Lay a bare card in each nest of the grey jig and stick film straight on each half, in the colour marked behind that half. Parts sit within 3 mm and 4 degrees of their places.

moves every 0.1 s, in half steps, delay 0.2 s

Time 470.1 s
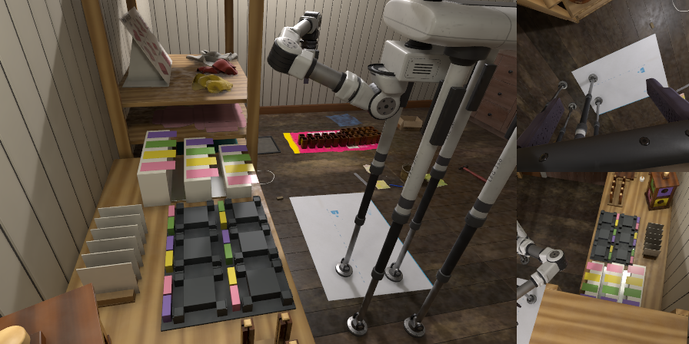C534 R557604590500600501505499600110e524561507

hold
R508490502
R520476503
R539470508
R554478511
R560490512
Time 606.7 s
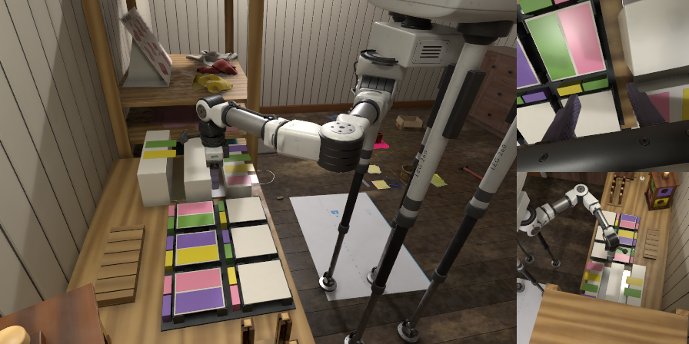C534 R475642443500600496481504598062e547579389

R584516572503498498500
R578526569503500498500
R567538559503500498500e497524504
R554544548e494522506
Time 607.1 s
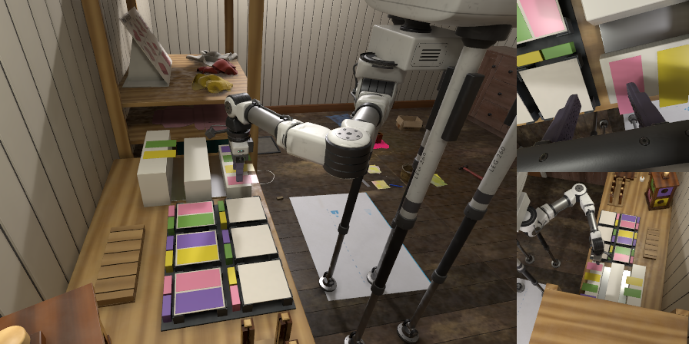C534 R492644457500600499481501598062e550582388

R540540535
R525530520
hold
hold
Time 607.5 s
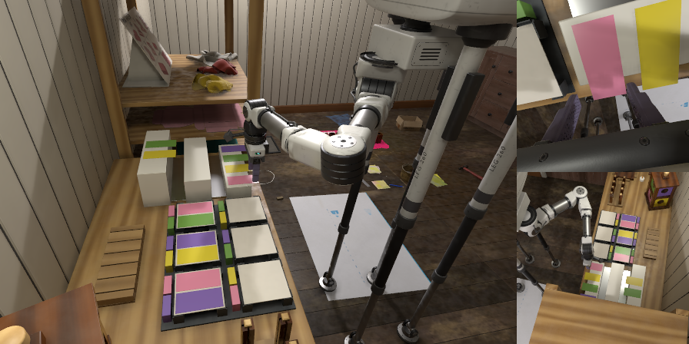C534 R504653468500600500481500598062e549588389

hold
R500500500
R500502500
R497512502
R495524503
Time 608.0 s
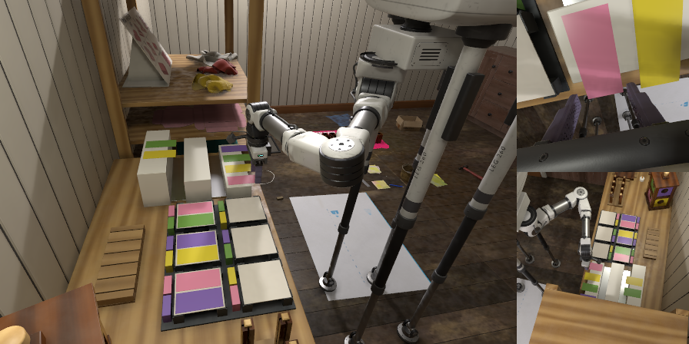C534 R505654468500600500481500598062e549588389

R492528502
R493522499
R496512500
hold
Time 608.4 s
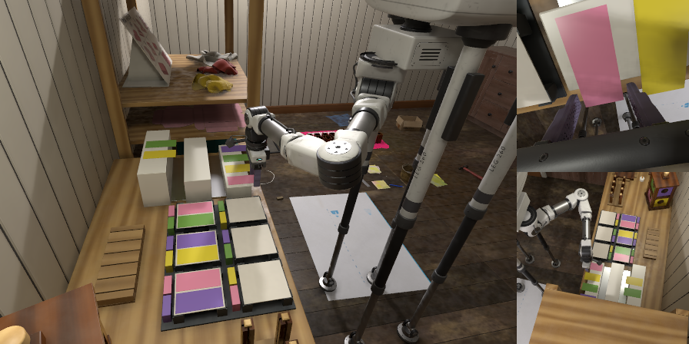C534 R504658468500600500481500598062e548590390

hold
R500500500498500501484
hold
hold
hold
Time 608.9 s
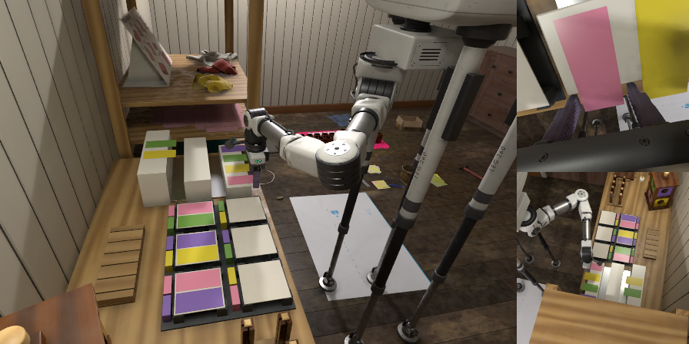C534 R504659469500600500481500598062e548591390

hold
hold
hold
R500500500
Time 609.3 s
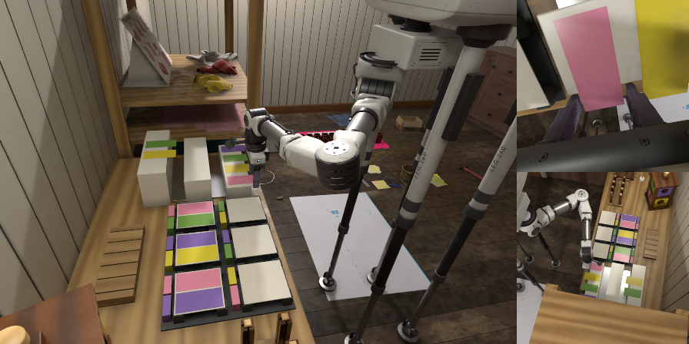C534 R504659469500600499481501598052e548591390

hold
R500494500502500499495
R500488500
R500488500
hold
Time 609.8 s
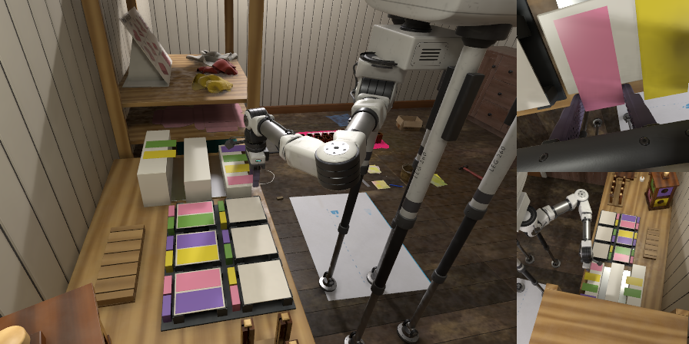C534 R504659468501600500481501598050e548591390

hold
R502496499
R503496501
hold
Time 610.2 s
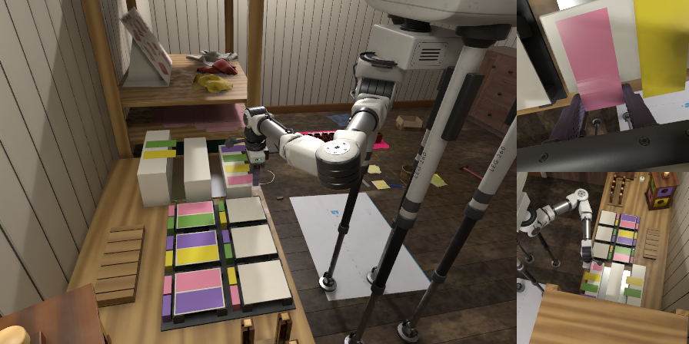C534 R503658468501600500481500598050e548590390

R504496500
R505496502
R507496501
hold
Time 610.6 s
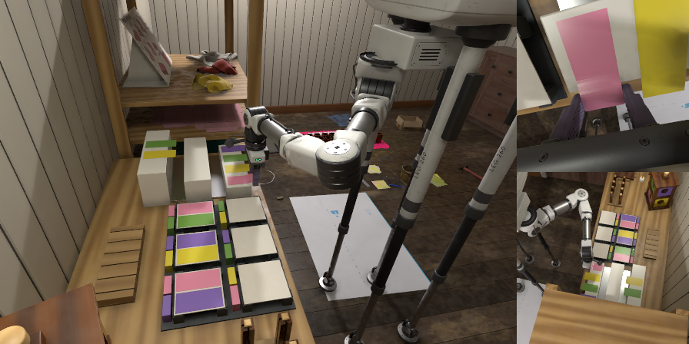C534 R503658468500600500481500598050e548590390

hold
R508496502
hold
hold
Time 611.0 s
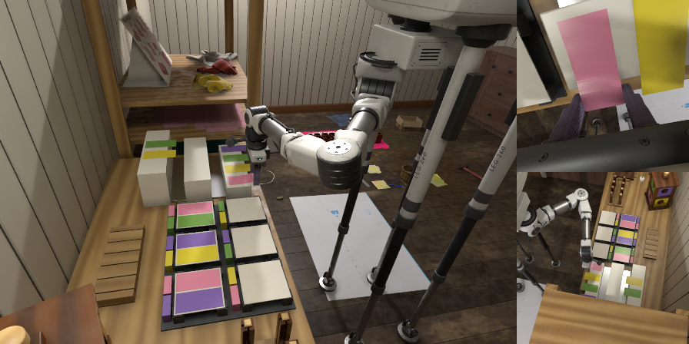C534 R505657469500600500481500598050e548590390

hold
hold
R502478495
R502454487
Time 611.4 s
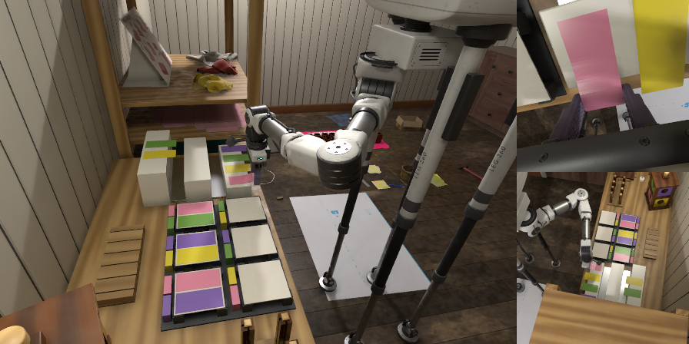C534 R505657469500600500481500598050e548590390

R506426478e519454485
R506412469
R508420445
R512442420
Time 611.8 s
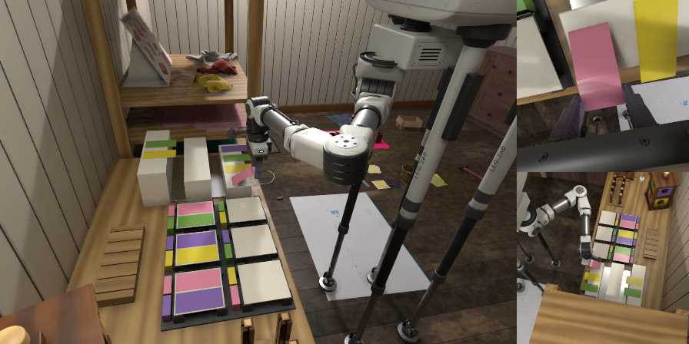C534 R505644465500600500481500598050e552583387

R516466397
R519482391e610484468
R517496387498500501500
R517504387
